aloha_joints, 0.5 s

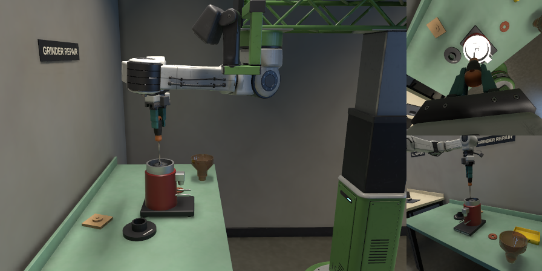R joints -27 93 87 112 -94 -92 131, 680 -196 376, 0 0 -100, -58 -81 0, 31. Torso joints 505. Base. Camera 541 1062 640, -3 -97 -24, -100 3 0
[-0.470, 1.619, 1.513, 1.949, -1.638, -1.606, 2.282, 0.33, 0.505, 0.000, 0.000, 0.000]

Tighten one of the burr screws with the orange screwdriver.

[-0.472, 1.655, 1.518, 1.947, -1.669, -1.588, 1.993, 0.23, 0.503, 0.000, 0.000, 0.000]
